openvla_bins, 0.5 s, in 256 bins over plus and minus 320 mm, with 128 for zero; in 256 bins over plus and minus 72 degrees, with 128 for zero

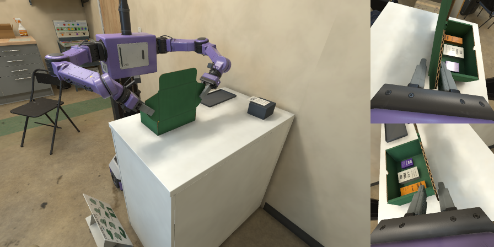R -158 -58 835, 62 37 69, 52 47 -72, 28. L 73 -148 997, -60 80 -11, -66 -41 62, 28. Base. Camera 1442, 4 -85 -52

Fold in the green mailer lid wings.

128 128 128 128 128 128 1 128 128 128 128 128 128 0 128 128 128
